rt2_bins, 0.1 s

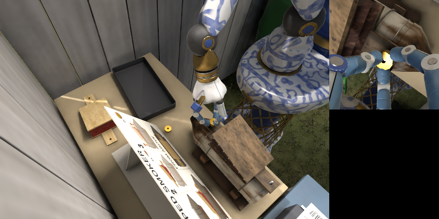R 436 76 160, -1 42 -91, 2 -91 -42, 15, tips 0 -11 143, 15 8 146, -16 9 146. Base. Camera 732 279 719, -29 -47 -83, -85 53 -1

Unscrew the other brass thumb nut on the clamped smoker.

0 128 128 128 126 127 164 255 128 128 128 128 128 128 128 128 128 128 128 128
